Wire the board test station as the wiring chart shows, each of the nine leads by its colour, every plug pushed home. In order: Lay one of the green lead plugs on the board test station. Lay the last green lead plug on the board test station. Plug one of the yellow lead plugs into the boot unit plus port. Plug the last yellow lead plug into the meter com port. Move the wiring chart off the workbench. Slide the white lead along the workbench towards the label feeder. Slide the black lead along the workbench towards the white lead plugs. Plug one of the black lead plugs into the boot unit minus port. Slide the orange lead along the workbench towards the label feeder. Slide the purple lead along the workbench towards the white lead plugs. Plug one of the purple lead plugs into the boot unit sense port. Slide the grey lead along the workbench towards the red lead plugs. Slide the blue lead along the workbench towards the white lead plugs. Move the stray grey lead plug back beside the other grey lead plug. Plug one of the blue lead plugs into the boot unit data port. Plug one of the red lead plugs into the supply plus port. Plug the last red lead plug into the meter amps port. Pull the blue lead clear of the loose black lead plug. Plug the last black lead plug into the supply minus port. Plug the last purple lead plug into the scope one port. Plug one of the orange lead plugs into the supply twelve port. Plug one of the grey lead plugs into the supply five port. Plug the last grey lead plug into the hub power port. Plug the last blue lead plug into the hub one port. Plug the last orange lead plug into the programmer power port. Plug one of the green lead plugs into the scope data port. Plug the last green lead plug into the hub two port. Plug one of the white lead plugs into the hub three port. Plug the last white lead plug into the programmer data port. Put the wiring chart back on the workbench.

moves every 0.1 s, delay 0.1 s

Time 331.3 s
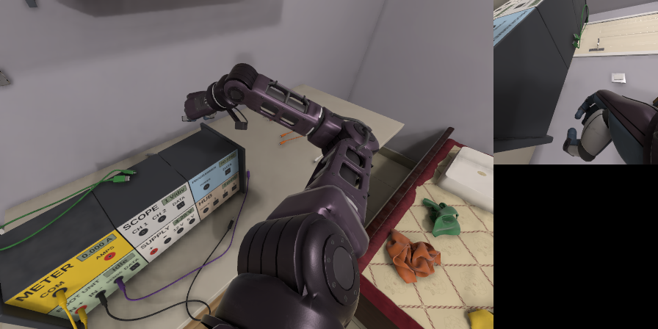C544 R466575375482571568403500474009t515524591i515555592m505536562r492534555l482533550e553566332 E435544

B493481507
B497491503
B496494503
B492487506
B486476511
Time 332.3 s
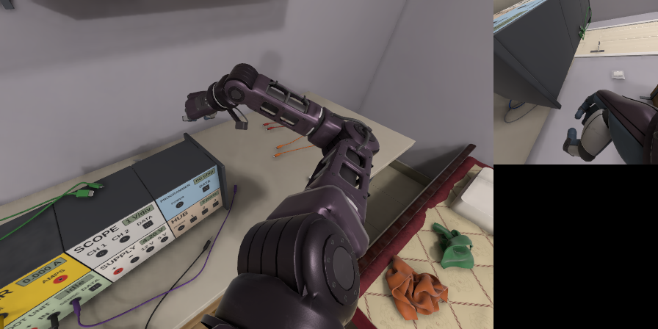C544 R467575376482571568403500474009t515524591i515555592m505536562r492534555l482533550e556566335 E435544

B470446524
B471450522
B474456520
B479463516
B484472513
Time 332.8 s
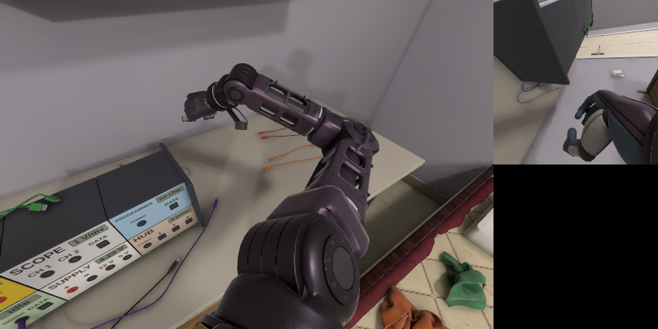C544 R466575375482571568403500474009t515524591i515555592m505536562r492534555l482533550e554566334 E435544

B490483508
B495493503
hold
hold
hold
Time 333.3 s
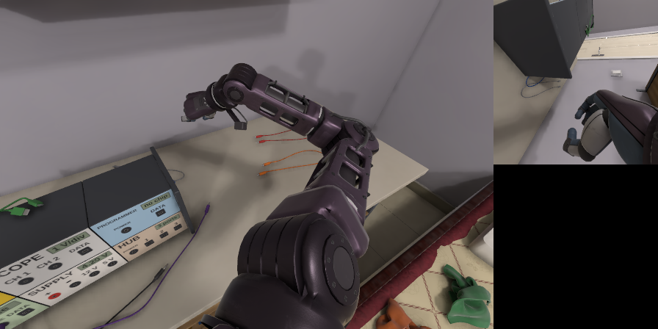C544 R466575375482571568403500474009t515524591i515555592m505536562r492534555l482533550e554566333 E435544

hold
hold
hold
hold
R499500499
R499505499e500506500
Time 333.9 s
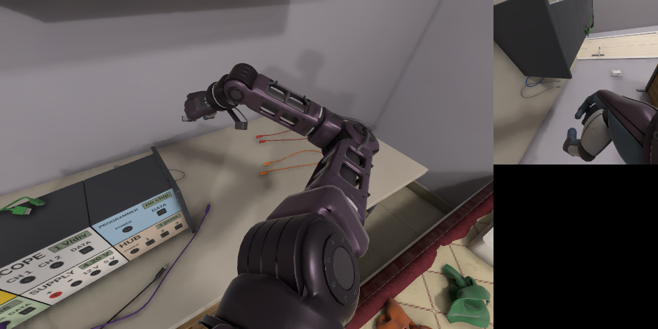C544 R467575376482571568403500474009t515524591i515555592m505536562r492534555l482533550e554566333 E435544

R499514499e500514500
R500522499e501522499
R500527500e501525499
R499528499e501526499
R499526499e500525500
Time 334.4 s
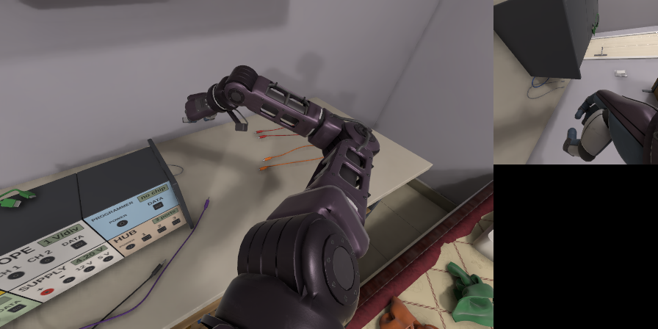C544 R467576376482571568403500474009t515524591i515555592m505536562r492534555l482533550e554565333 E435544

R499522499e500524500
R499515499e499521501
R499507499
hold
hold
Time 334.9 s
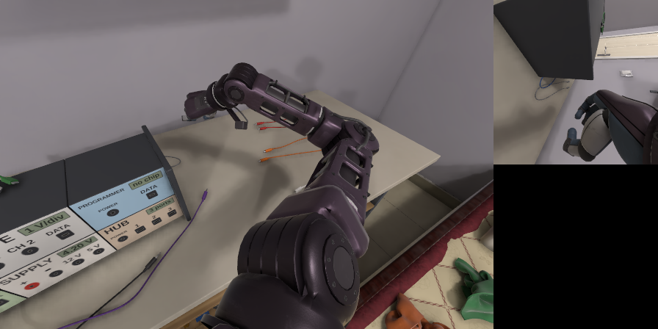C544 R467575376482571568403500474009t515524591i515555592m505536562r492534555l482533550e554566333 E435545

hold
hold
R485515506
R471529512e485492511
R461537516
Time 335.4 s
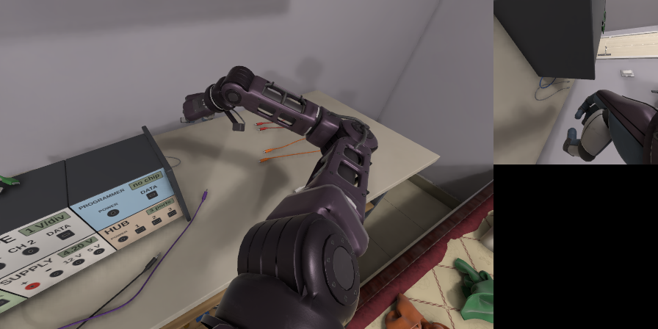C544 R463578377482571568403500474009t515524591i515555592m505536562r492534555l482533550e553566334 E435544

R461536516
R462537515
R463539515
R466541515
R470543513e452471512
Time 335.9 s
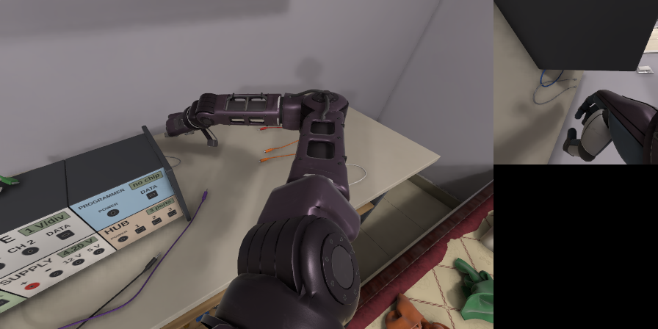C544 R444599386482571568403500474009t515524591i515555592m505536562r492534555l482533550e534550343 E435544

R481542507e459487509
R491538501e475502505
R498525498e490508502
Re496505501
R499500499
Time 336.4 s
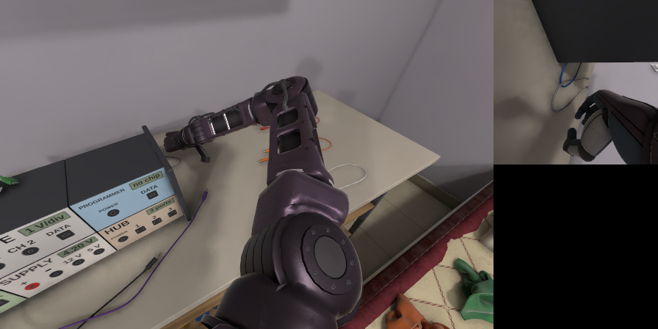C544 R439614388482571568403500474009t515524591i515555592m505536562r492534555l482533550e523548345 E435544

hold
hold
Re498497500
Re495492500
Re492488500
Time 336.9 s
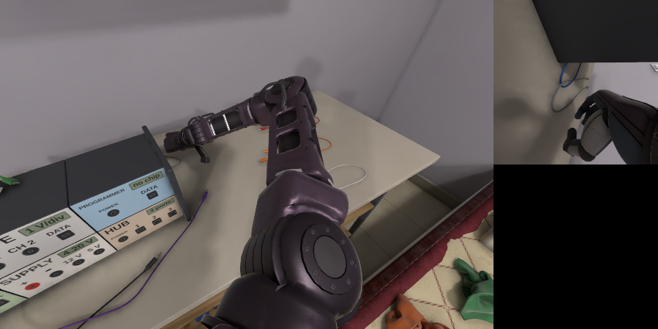C544 R438614388482571568403500474009t515524591i515555592m505536562r492534555l482533550e523548346 E435544

Re490487500
Re490489500
Re492488499
Re492489499
R500499499e490489499
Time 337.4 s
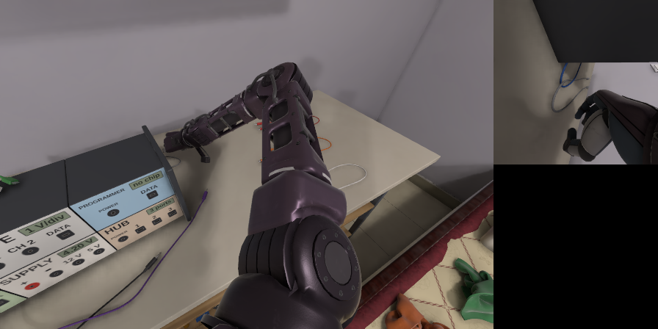C544 R438614388481571568403500474009t515524591i515555592m505536562r492534555l482533550e519542345 E435544

Re488489499
Re488488498
Re487488498
Re484487497
Re481485496
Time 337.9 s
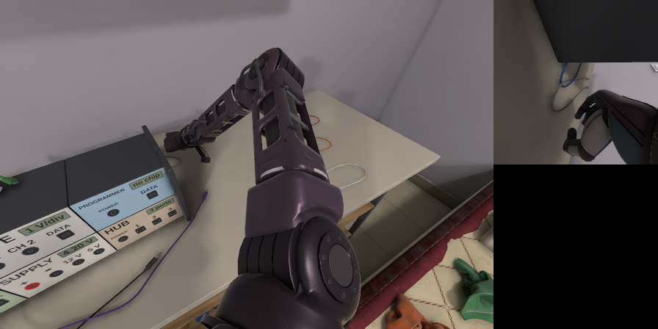C544 R438614388482571568403500474009t515524591i515555592m505536562r492534555l482533550e513536345 E435544

Re476483494
R500499499e469482492
Re463482489
R498502497500497500500
R496505495500493500500
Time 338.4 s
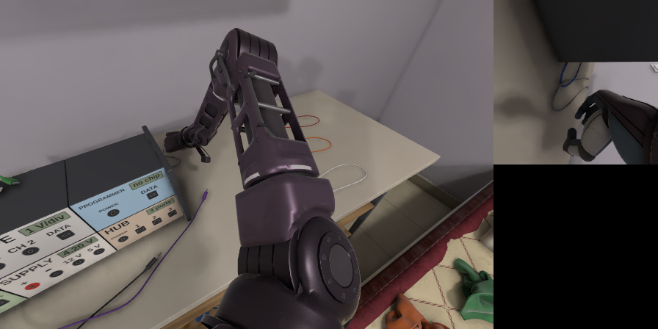C544 R438614388481571568404500473009t515524591i515555592m505536562r492534555l482533550e500528341 E435544

R496508494500491500500e508513506
R496508494500490500500e507513505
R495510494501488500500e505515505
R497513495500487500500
R499514497500490500500
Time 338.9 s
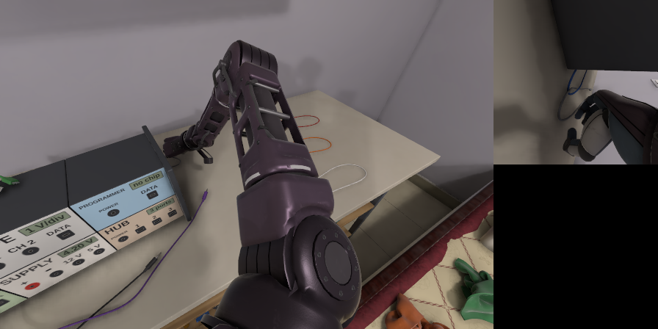C544 R436618386470571564410500457009t515524591i515555592m505536562r492534555l482533550e501532343 E435544

R500513498
R500508498
hold
hold
hold
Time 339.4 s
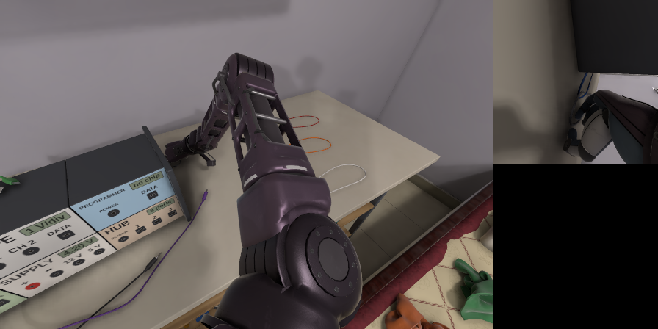C544 R435623385466571562413500451009t514524591i515555592m505536562r492534555l482533550e499537344 E435544

Rt500505500i500495500
hold
hold
R501500500i501495500
Ri501495500
Ri501495500
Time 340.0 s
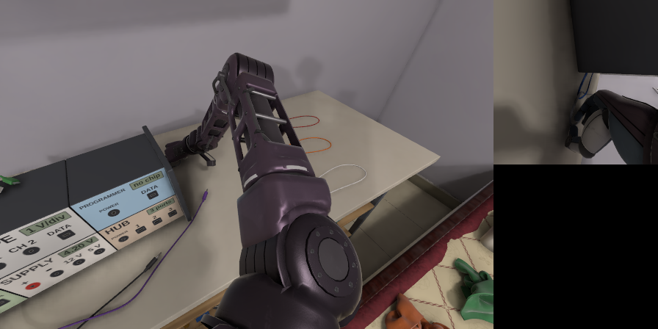C544 R435622385466571562413500451002t514529591i515550592m506536562r492534555l482533550e500537344 E435544

Rt500496500i500495500
Ri500495500
Ri500495500
Ri501496499
Ri501496499
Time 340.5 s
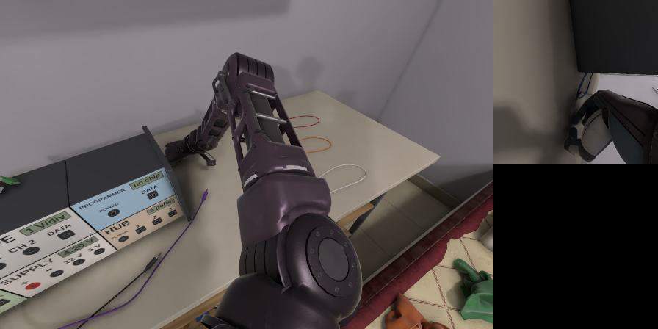C544 R435622385465571562413500451002t514525591i516543592m506536562r492534555l482533550e500537344 E435544

Rt501503499i501498499m500500499l500500499
R501500499t501505499i500498499m500500497r500500498l500500498
Rt501505499i500498499l501500498
Rt500504499m500500497r500500497l501500498
Rm500500497l501500498
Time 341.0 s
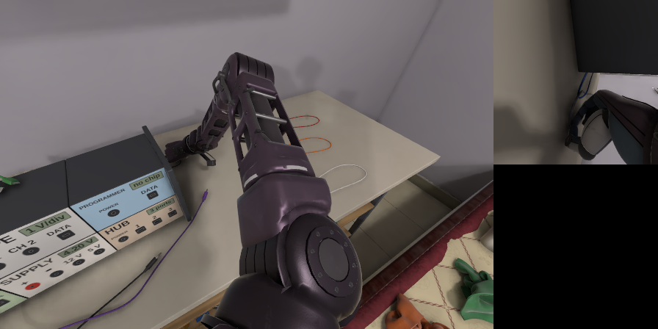C544 R435623385466571562413500451000t515529590i516540590m506536560r492534554l482533548e500537344 E435544

Ri500498499r500500498
Rr500501498l500501499
R500501499
hold
hold
R502500500
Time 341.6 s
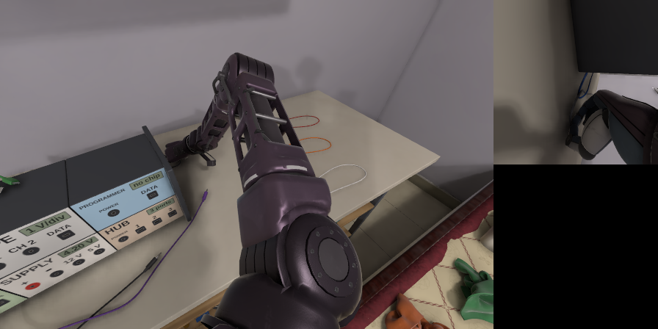C544 R435623385466571562413500451000t515530590i516540590m506537557r492535551l482534546e500537344 E435544

R505500503500501500500
R509500507500502500500t500503500i500497499
R513500510500504500500t500503499l500500499
R518500514500505500500i501497498m500500499
R524501519500507500500t500504499i501496498r500500499
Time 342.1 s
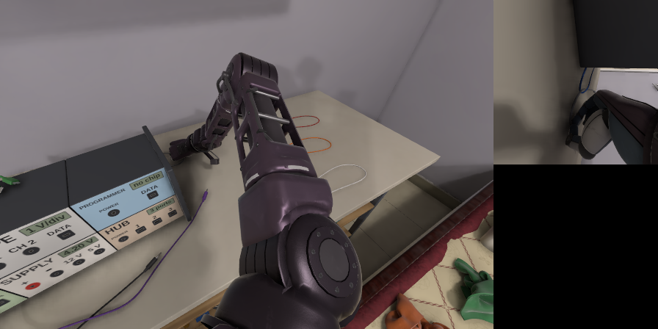C544 R439622388468571563411500454000t515530590i516540591m506536557r492535551l482534546e501537344 E435544

R530500524500509500500
R533501527500510500500
R534502528501510500500
R534501528501510499500t500504498
R534501528500510499500m500501499
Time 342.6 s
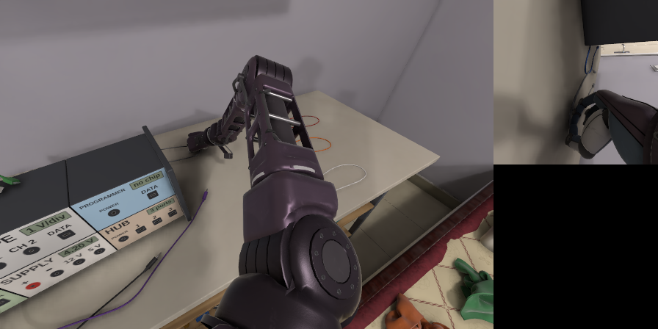C544 R455622402478571567405500469000t515530591i518540591m506537556r492534550l482534545e510539346 E435544

R534501528500510500500
R534501527501510500500
R534501527501510500500
R534500528500510499500
R534501527500510499500
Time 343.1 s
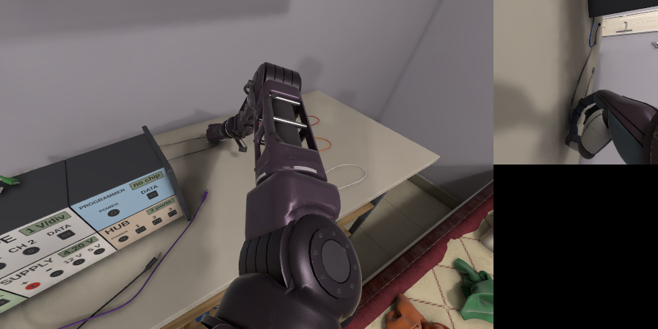C544 R472622416489571570401499485000t515530591i518540591m506537555r492534550l482534545e514542346 E435544

R525501520501508500500
R513501509
hold
R501500500
hold
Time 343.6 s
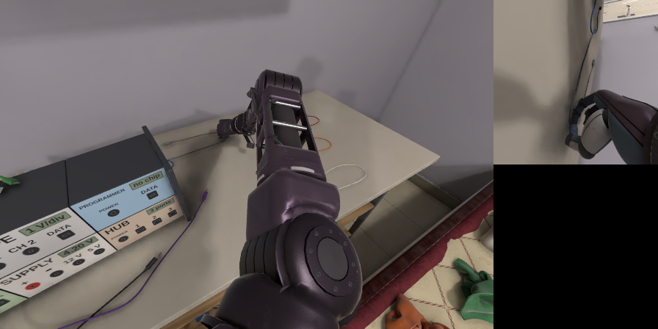C544 R478622421494571571400499492000t515530591i518540591m506537555r492534550l482534545e515544346 E435544

hold
R500501498e484499500
R500499499t500503499i499498498m500499501e476497499
Rt499499499i498504499m500499504r500500502l500500501e480499499
Rt500495500i498512501m500499506r500500503l501498503
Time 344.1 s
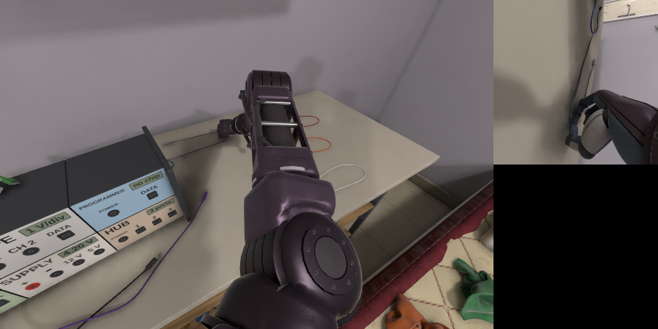C544 R479622421494571571400500492000t515530591i518540591m506537556r492534550l482534545e510544346 E435544

Rt500493501i498514501
Rt500495501i498511501m500500503l500499502
Rr500500502l500500501
hold
Rl500500501
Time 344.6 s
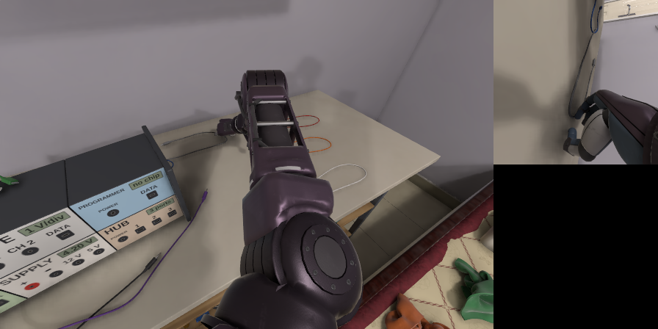C544 R479622421494571571400500492009t515524591i515555592m506536562r492534554l482532549e508543346 E435544

Rr500500501
hold
R500498498l500501501
hold
hold
hold
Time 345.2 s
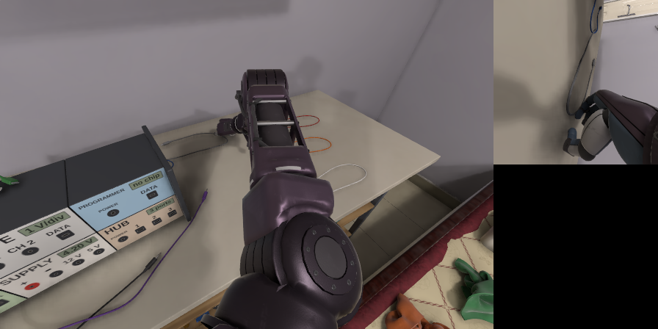C544 R479621421494571571400500492009t515524591i515555592m506536562r492534555l482533550e508543346 E435544

hold
R499495499e499498500
R500489498e499491500
R500482498e499484500
R500476498e500478500
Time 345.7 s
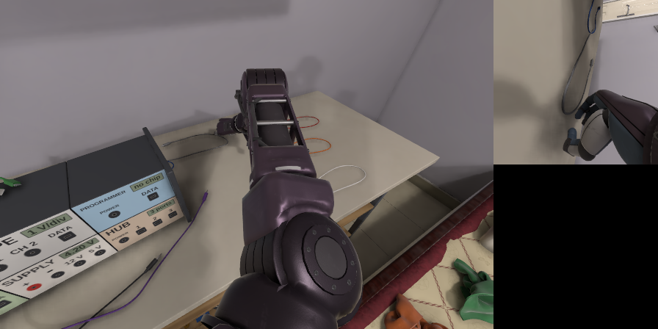C544 R478621421494571571400499492009t515524591i515555592m506536562r492534555l482533550e508544345 E435545

R500471499e500474500
R500469499e500473500
R500472499e500475500
R500474498e500476500
R500474498e500476500
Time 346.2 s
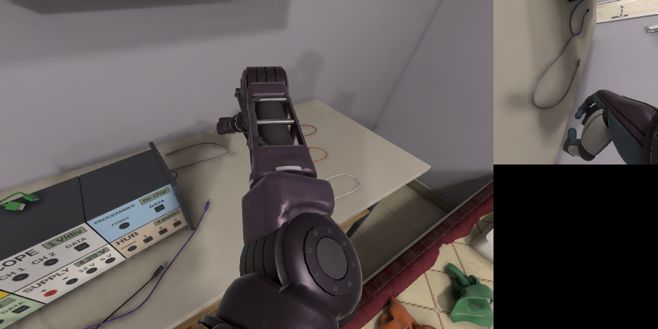C544 R478620421494571571400500492009t515524591i515555592m506536562r492534555l482533550e508543345 E435544

R500475499e500478500
R499475499e500478500
R500477499e500479500
R500475498e500477500
R500476498e500478500
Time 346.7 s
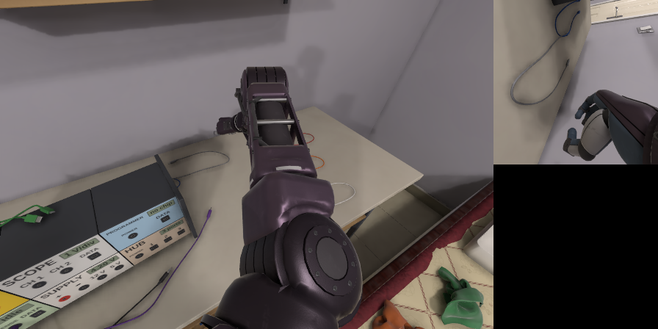C544 R478620421494571571400500492009t515524591i515555592m506536562r492534555l482533550e508542345 E435544

R500479498e499481500
R500485499e499487501
hold
hold
hold
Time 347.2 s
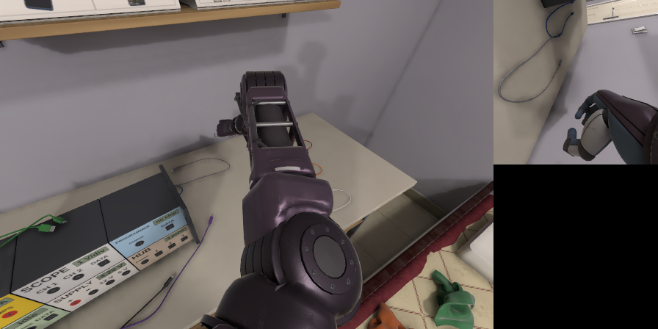C544 R478623421494571571400500492009t515524591i515555592m506536562r492534555l482533550e508544346 E435544

R500498498
hold
hold
hold
R500498500501500500500
R500495501503500502500
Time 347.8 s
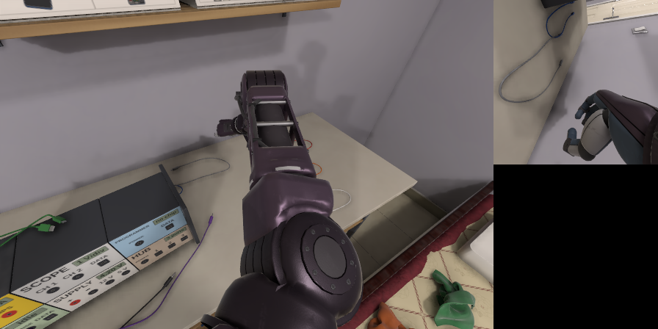C544 R478622421494570571400500492009t515524591i515555592m506536562r492534555l482533550e508543346 E435544

R500493503505501503500
R500490504507502505500
R501488507509503506500e507502500
R503485509510505507500
R506483511512506507500
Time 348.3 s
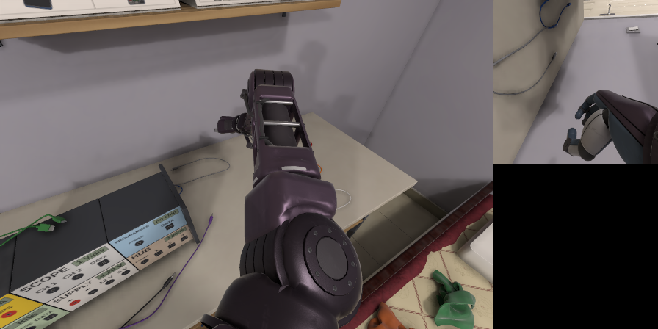C544 R479618424492562578400493495009t515524591i515555592m506536562r492534555l482533550e511543346 E435544

R508481512514508507500
R513480513515511507500
R518479514516514506500
R523480515516517505500e519505498
R529482514515521503500e522507498
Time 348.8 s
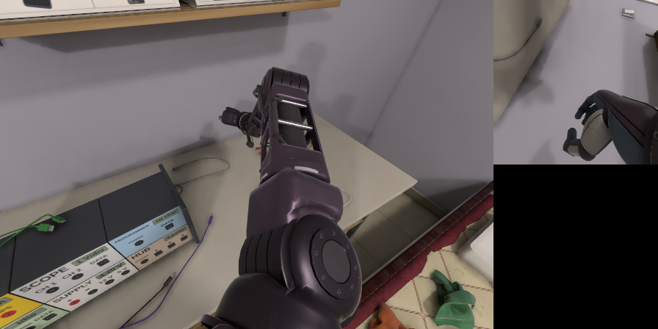C544 R485608431501541591402481510009t515524591i515555592m506536562r492534555l482533550e518543346 E435544

R534485511512523501500e523508498
R538490508508526499500e523509497
R542497503504528498500e522510496
R542505497499528496500e520513497
R540513491493527494500e521514495
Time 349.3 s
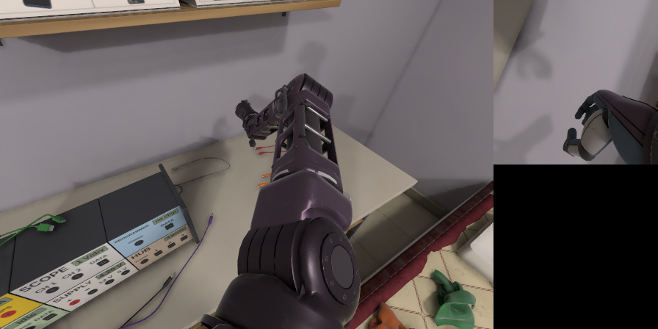C544 R504603436540528587414477546009t515524591i515555592m506536562r492534555l482533550e529547344 E435544

R536521484486526493500e521516495
R530528477479522493500e519517495
R521534470474517494500e517518494
R510537465470511496500e515519494
R498538461467505498500e512520493
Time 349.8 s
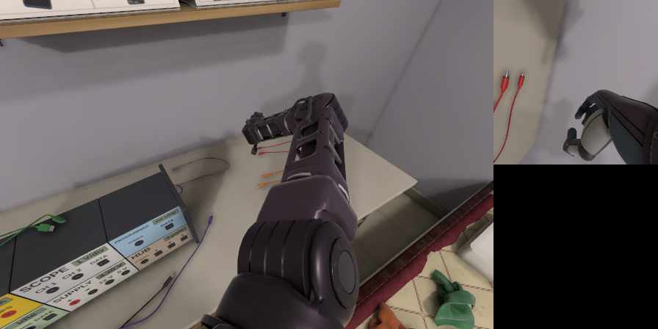C544 R520617426571544555436506577009t515524591i515555592m506536562r492534555l482533550e538555342 E435544

R487535458465499501500e510521494
R477531456465492504500e510521493
R469527455466486507500e508522493
R464520457469482510500e506522493
R458513459473479513500e504522493
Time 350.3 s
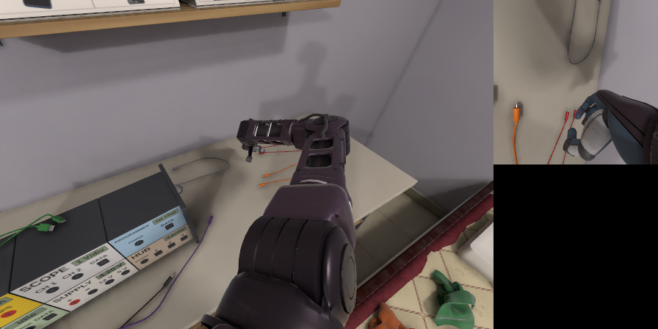C544 R510634405564571529428542555009t515524591i515555592m506536562r492534555l482533550e544565339 E435544

R456506461477476516500e503520494
R455500464481475518500e502518494
R457494468485476518500e499517495
R460490471488477518500
R464487474491479518500
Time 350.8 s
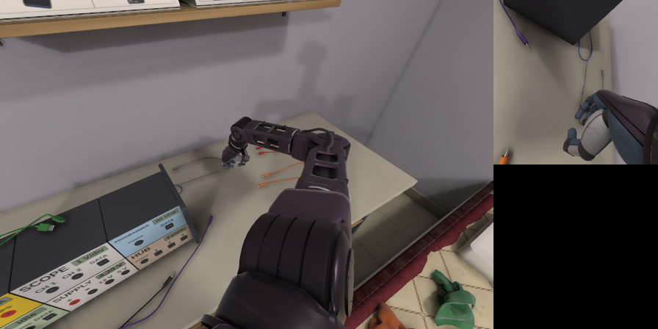C544 R488636387532593520405531507009t515524591i515555592m506536562r492534555l482533550e545574336 E435544

R469486478494481518500
R474486482496484516500
R479487486498487513500
R484490489499491510500
R489492492499494507500
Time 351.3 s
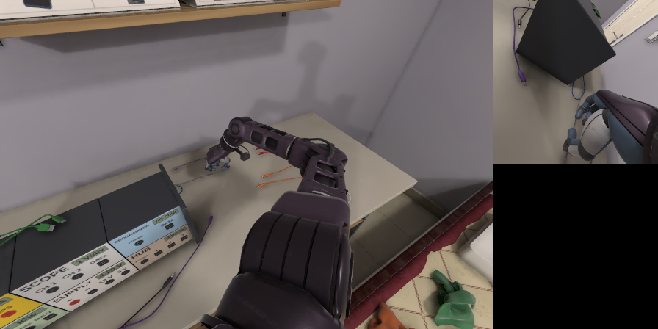C544 R474630378501598517403505478009t515524591i515555592m506536562r492534555l482533550e544581334 E435544

R494496495499497504500
hold
hold
hold
hold
R482506502501499499500
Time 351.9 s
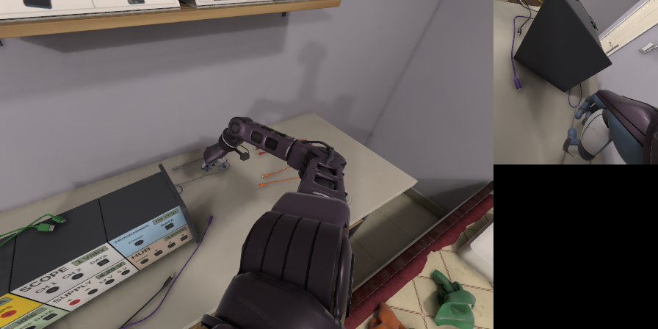C544 R471628376495599516403500474009t515524591i515555592m506536562r492534555l482533550e544582333 E435544

R464512505
R452515507
R450516506
R450516505
R451516505
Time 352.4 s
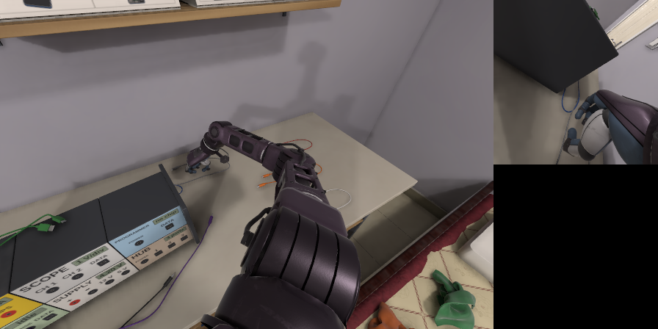C544 R453635379496599517404501473009t515524591i515555592m506536562r492534555l482533550e529587336 E435544

R454519505
R457523504
R470527502
R484529500
R496520499
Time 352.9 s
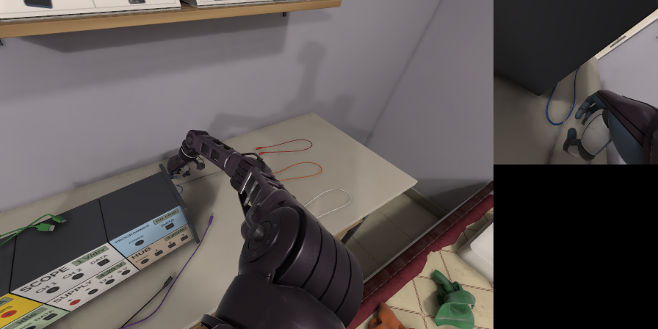C544 R435646382496599516404501473009t515524591i515555592m506536562r492534555l482533550e503592335 E435544

hold
hold
hold
R501506490500503500500
R503512483500505500500
